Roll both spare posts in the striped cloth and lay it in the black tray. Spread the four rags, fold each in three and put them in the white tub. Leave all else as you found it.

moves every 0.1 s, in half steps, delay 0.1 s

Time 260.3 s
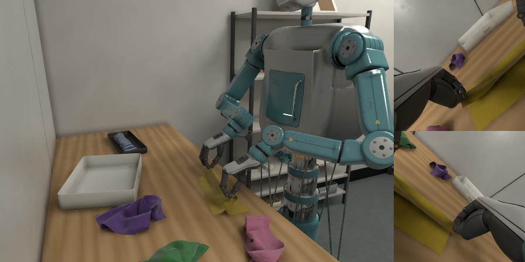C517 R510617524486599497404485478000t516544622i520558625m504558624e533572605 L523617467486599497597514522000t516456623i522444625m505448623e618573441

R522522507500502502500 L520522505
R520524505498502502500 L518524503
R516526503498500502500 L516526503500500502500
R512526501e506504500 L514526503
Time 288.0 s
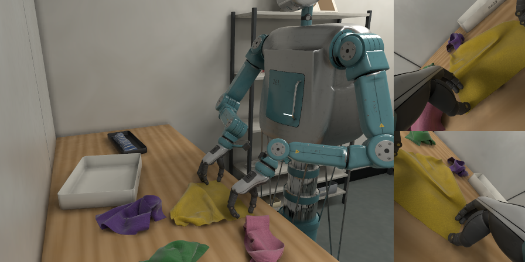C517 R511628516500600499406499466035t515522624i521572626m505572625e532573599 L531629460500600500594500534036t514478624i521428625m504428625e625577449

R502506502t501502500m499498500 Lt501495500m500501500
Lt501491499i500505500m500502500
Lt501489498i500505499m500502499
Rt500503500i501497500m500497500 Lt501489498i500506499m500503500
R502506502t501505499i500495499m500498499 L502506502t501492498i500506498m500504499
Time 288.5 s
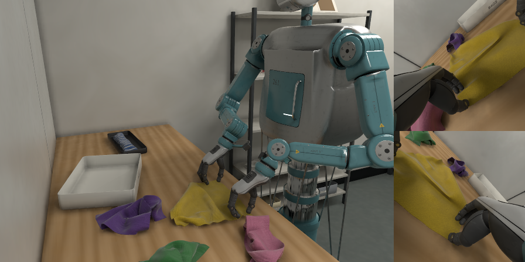C517 R511629516500600499406499466034t515522624i521571626m504571625e533573599 L531629460499600500594500534026t515472624i521431625m504430625e625577448

Rt501510498i500492498m500497499 L504504502t500497500i500503500
Rt501512497i500492498m500497499 Lt500501500m500501500
Rt500508499i500495499 Lt500503501i500499501
Rt500506499i500497500m500498500 Lm500500501
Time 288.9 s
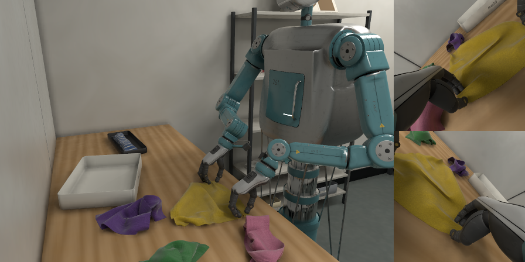C517 R511629516500600499406500466021t516530623i521564624m504567624e533573599 L532629460499600500594501534016t516465622i521435624m504433624e625577449

Rt500504499i500497499m500498500 Lt500502501
R504504502t500506499i500496499m500497500 Lt500500501i500501500m500501500
L504504502t500495499i500503499m500502500
R504502502t500502500m500498500 Li500504500m500503500
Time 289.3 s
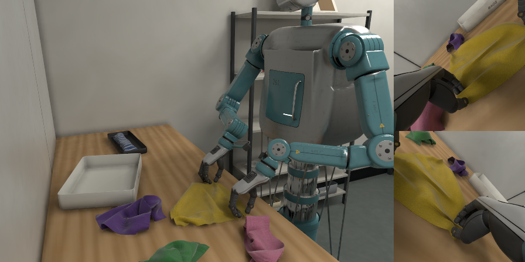C517 R511629517500600499406500466009t516537622i521560623m504564624e533573599 L532629460499600500594501534017t516467623i521436625m504434624e626577449

Rt500500501i500499501e494496498
Rt500497501i500501501m500500501 Lt500499500i500501500
Rt500496501 Lt500501501
Rt500496501i500502501m500500501
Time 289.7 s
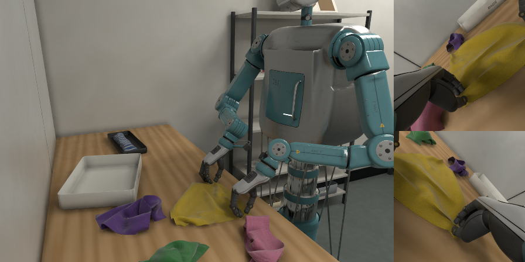C517 R511629517500600500406500466008t516538622i521559624m504562624e532572599 L532629461499600500594501534010t516463622i521439624m504437624e626577449

Rt500496501i500502501 Lt500500501i500501500m500501500
Rt499496502i500502501 Lt500498499i500502500
R502504500t500499501m500501501 L504504500t501493498i500505499m500503500
Rt500504499i500498500m500499500 Lt501492498i499506499m500503500
R502504502t501509497i500495498m500497499 Lt500495499i500504499
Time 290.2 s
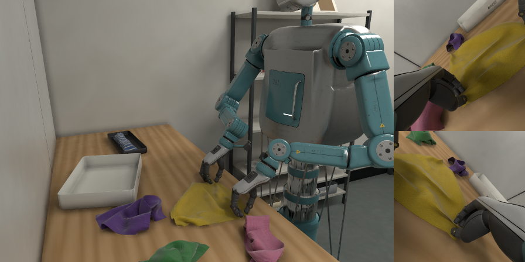C517 R511629517500600499406500466011t515535623i521560624m504562625e532572599 L532629461499600500594501534005t516460622i521441624m504439624e626577449

Rt501510497i500494498 Lt500495499i500504499m500502500
Rt501510497i500494498m500497499 L502502500i500505499m500502500
Rt501511496i499493497m500497499 Lt500493497i499506498m500503499
R502502500t502515494i499489496m501495499 L504502502t501491496i499508497m500504499
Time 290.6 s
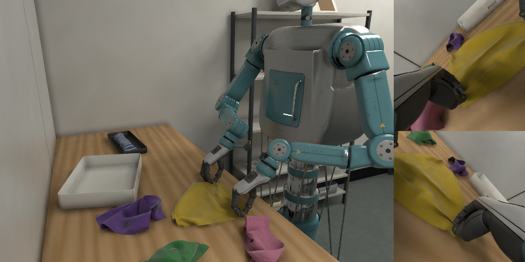C517 R512629517500600499406500466002t516542622i521557624m504560624e532572599 L532629461499600500594500534000t516457622i521443624m505442624e626577449

Rt502515494i499488496m501495499 Lt501488495i499510497m500504499
R502502502t502514494m500496499 Lt501485494i500512496m500504499
R502502502t502515493i500487495m500496498 L502502500
Rt502516493m500495498 Lt502483493i499513495m500504499
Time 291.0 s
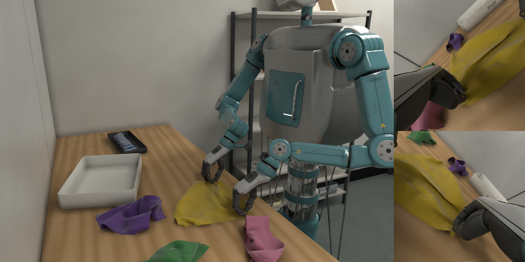C517 R512629517500600499406500466000t516543621i520556624m504556623e532572599 L533629461499600500594500534000t516457622i521444624m504445623e626577449

R502502502i499487495 Lt502482492i499514495
L502504502m500504499
Rt502516493i499486495 Li499515494
R500504500502500500500 Lt502481491
Rt502517493m500496499 L502504500i499515494
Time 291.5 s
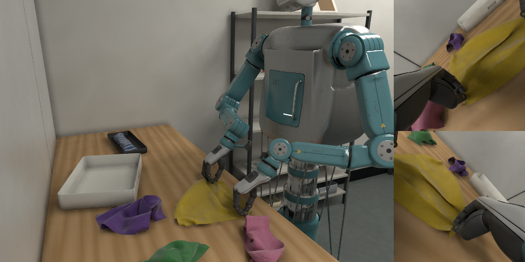C517 R512629517500600499406500466000t516544622i521556624m504555623e532572599 L533629461499600500594501534000t516457622i521444624m504448623e627576449

Ri499486494 Lm500503499
R500500500t502518492 L502502498
R494488498502500498500i498485494m500496498 L496488498500500496500t502480491
R488472497502500496500 L488472497
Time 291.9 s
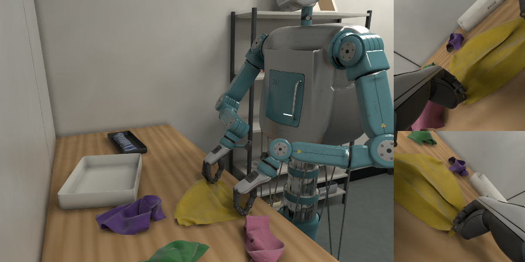C517 R512629517500600500406500466000t516544622i522556624m504554623e532572599 L533629461500600500594500534000t517457622i522444625m504448623e627576449

R482456493500500496500 L482456495502500496500
R478450495502500496500m501496499 L480452497502500494500i498516493m500503498
R476448495502500494500t502518492 L478448495502500494500
R474446495504500494500 L476444495502500494500
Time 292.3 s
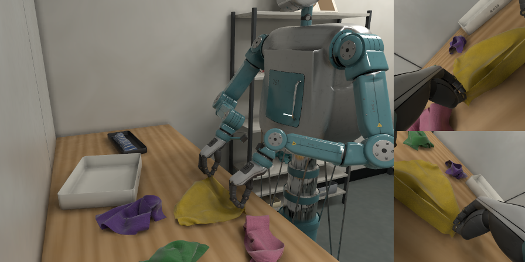C517 R509621516503600501406503466000t516544622i521556625m504553623e529571598 L530621460503600501594497534000t517456622i521444625m504448623e622576447

R474442495504500494500t502519491i499484493m500496498e467476490 L474442495504500494500t502480491
R472440495502500494500 L472440497504500494500
R470438496502500494500m500495498 L472438495502500494500
R468436496502500494500 L470436496502500494500
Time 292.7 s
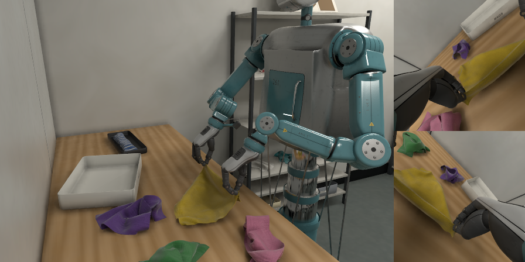C517 R503608515508600503406508466000t515544622i520556625m504553623e523566596 L524608459507600503594492534000t516456622i520443625m504448623e613575445

R468436496502498494500 L468436498502498494500
R466436496504498496500 L468436500502498494500m501504499
R464436498504498496500 L468436500502498494500
R464436500502500496500 L466436500502498496500
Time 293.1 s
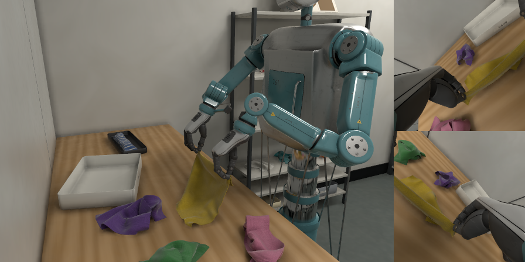C517 R496594515511599505407512465000t515544622i519556625m504553623e517561593 L518594459512599504593488535000t516456623i520443625m504448623e600573444

R464438502502500496500 L466438502502498496500
R464440502502498496500e472462491 L464440504502498496500m500504498
R464440504502498496500 L464440504502500496500
R462442504502498496500 L466442504502500496500
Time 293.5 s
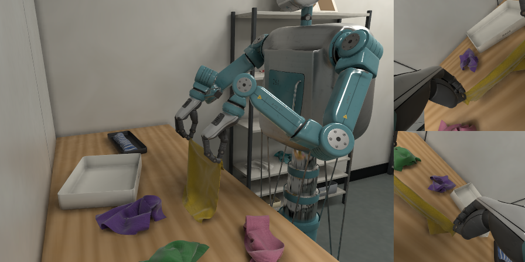C517 R489581515514599506408516464000t515544622i519556625m504553623e512554591 L511581460515599506592484536000t516456623i520443625m504448623e587568445

R464446504502498496500 L468446506502498496500
R466448504 L468448506
R468450506500500496500 L468452506500498498500
R470456506 L470456506500498496500e456462500
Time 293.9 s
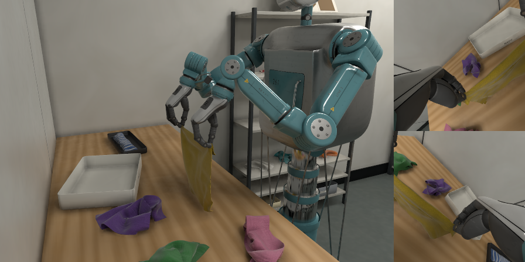C517 R482570516517598507409518464000t515544622i519556625m504553623e507547589 L504570461517598507591482536000t516456623i520443625m504448623e575561447

R472460505502498496500 L474460505502500496500e462458492
R476466505 L478466505502500498500e471460487
R484478503 L486480503e483474491
L494492500
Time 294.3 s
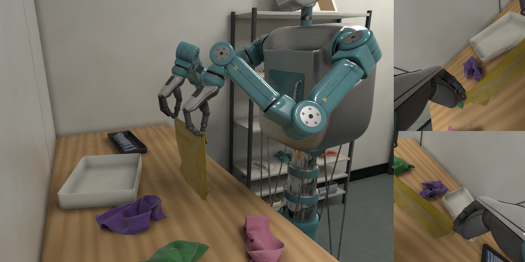C517 R476562517519598508409521463000t515544622i519556625m504553623e504541587 L499562462519598508591479537000t516456623i520443625m504448623e567553446

hold
hold
hold
hold
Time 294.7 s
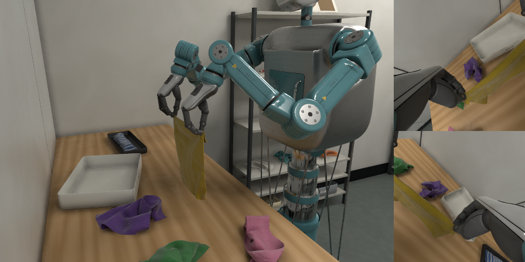C517 R476562517519598508409521463000t515544622i519556625m504553623e504541587 L499562462519598508591479537000t516456623i520443625m504448623e567551445

hold
hold
hold
hold
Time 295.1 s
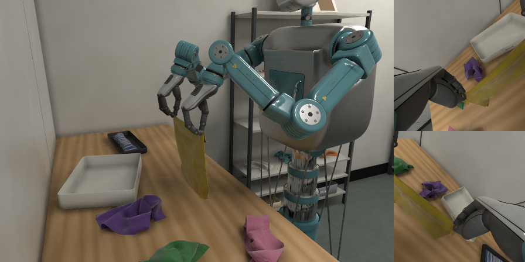C517 R476562517519598508409521463000t515544622i519556625m504553623e504541587 L499562462519598508591479537000t516456623i520443625m504448623e567551445

hold
hold
hold
hold
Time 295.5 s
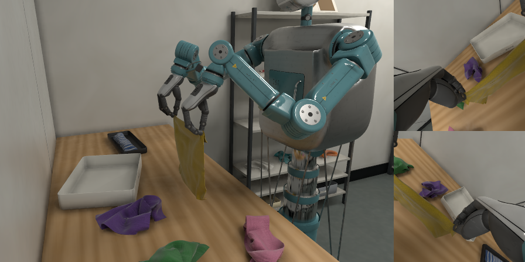C517 R476562517519598508409521463000t515544622i519556625m504553623e504541587 L499562462519598508591479537000t516456623i520443625m504448623e567551445

hold
hold
hold
hold
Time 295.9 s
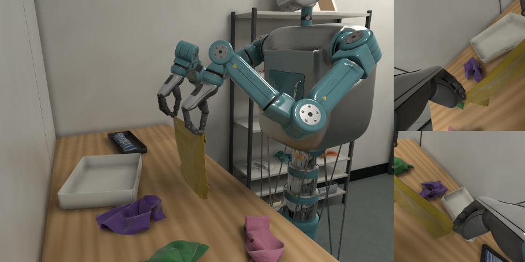C517 R476562517519598508409521463000t515544622i519556625m504553623e504541587 L499562462519598508591479537000t516456623i520443625m504448623e567551445

hold
hold
hold
hold
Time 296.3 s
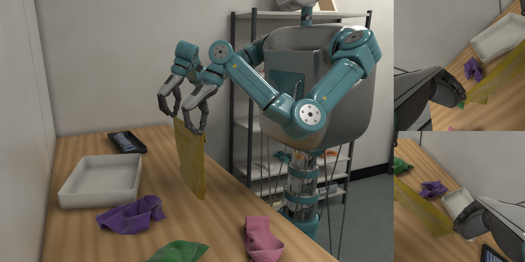C517 R476562517519598508409521463000t515544622i519556625m504553623e504541587 L499562462519598508591479537000t516456623i520443625m504448623e567551445

hold
hold
hold
R484504493 L484506493
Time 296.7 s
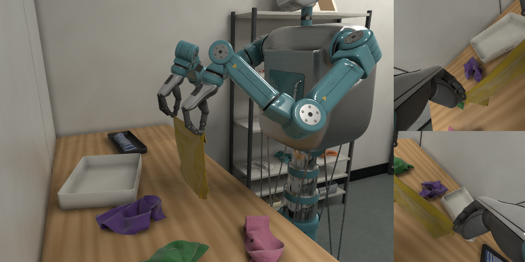C517 R476562517519598508409521463000t515544622i519556625m504553623e504541587 L499562462519598508591479537000t516456623i520443625m504448623e567551445

R465510486500500502500 L465510486
R459516482498500502500 L457516482498500502500
R463522486498500502500 L461520484498500504500
R471526489498500504500 L471526489498500504500
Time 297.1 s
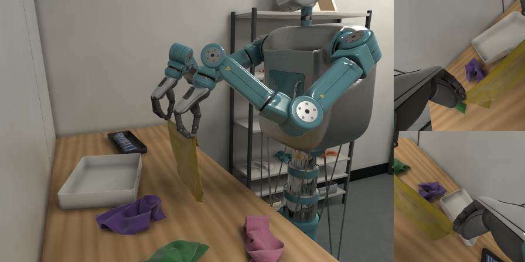C517 R470564514519598507409520463000t515544622i519556625m504553623e504540585 L492564459519598507591480537000t516456623i520443625m504448623e565550446

R480530493498500504500 L482530493498500504500
R496538496498500504500 L496538498498500506500
R508544504498500506500 L510544503498500506500
R522548509496500506500 L522548509498500506500
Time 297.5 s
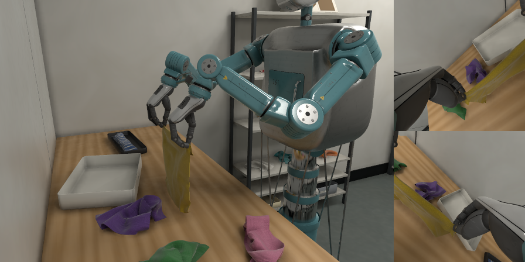C517 R466570513516598507409518463000t515544622i519556625m504553623e505542584 L489570458516599506591483537000t516456623i520443625m504448623e566551446

R529550513 L529550513
R535550514498500502500 L533550514
R537548516500500502500e516526529 L537548514
R539546516 L539546516
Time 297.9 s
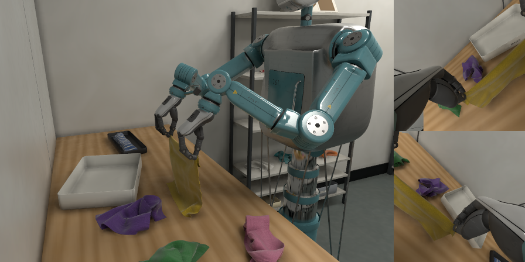C517 R473582516513599505408514463000t515544622i519556625m504553623e508549590 L495582460513599506592486537000t516456623i520443625m504448623e573559446

R541544516 L541544516
R543542518 L543542518
R543540518 L545540518
R543536518 L543536518
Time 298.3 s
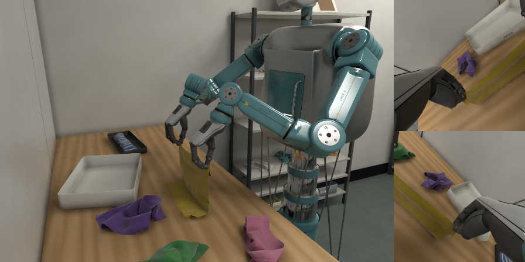C517 R481591519513599505408514463000t515544622i519556625m504553623e512555596 L504591464513599506592486537000t516456623i520443625m504448623e582566446

R543532518 L541532518
R539528518 L541528516
R535524516 L537524514
R522514509 L522514509
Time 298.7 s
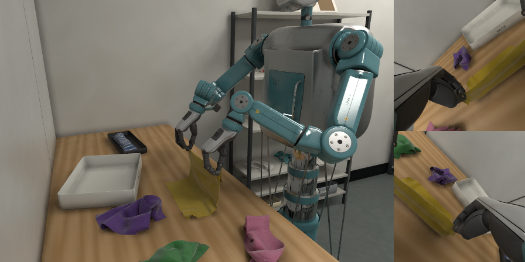C517 R490597523513599505408514463000t515544622i519556625m504553623e517559601 L512597467513599506592486537000t516456623i520443625m504448623e591570447

L508506504
hold
hold
R500500500
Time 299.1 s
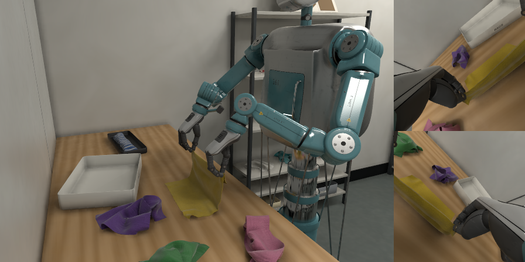C517 R492598524513599505408514463000t515544622i519556625m504553623e518560602 L514598468513599506592486537000t516456623i520443625m504448623e594572447

hold
hold
hold
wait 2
R492492496 L486492495498500502500
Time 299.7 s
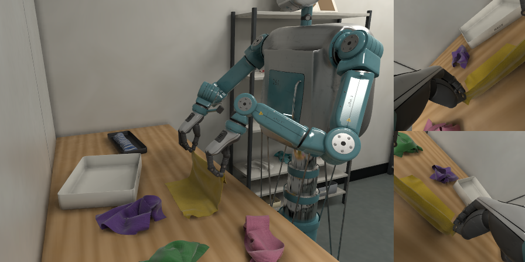C517 R492598524513599505408514463000t515544622i519556625m504553623e518560602 L514598468513599506592486537000t516456623i520443625m504448623e594571447

R482484493500500502500 L473484489
R473482489498500504500 L465482486498500504500
R469486488498500504500 L463486486498500504500
R467494486498500504500 L461494484498500504500
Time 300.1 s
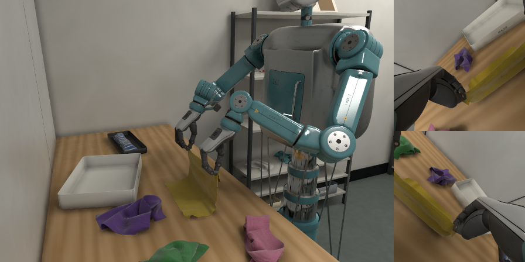C517 R488596522511599505408512463000t515544622i519556625m504553623e517559601 L509596466511599504592488537000t516456623i520443625m504448623e590570447

R465504484498500504500 L459506482498500506500
R461522484496500506500 L459522482498500506500
R459538484496500506500e497500488 L459538484498500506500e488496501
R461546484498500506500 L461544484496500506500
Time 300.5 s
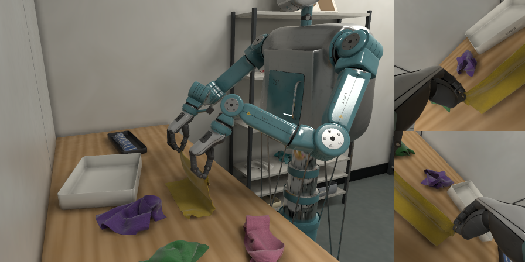C517 R481597519508600503408509463000t515544622i519556625m504553623e515558598 L501597463508600503592491537000t516456623i520443625m504448623e586568447

R461544484498500506500 L463546484496500506500
R465542486496500506500 L465542486498500506500
R467538488496500506500 L467538486498500506500
R471534489498500506500 L471532487498500506500
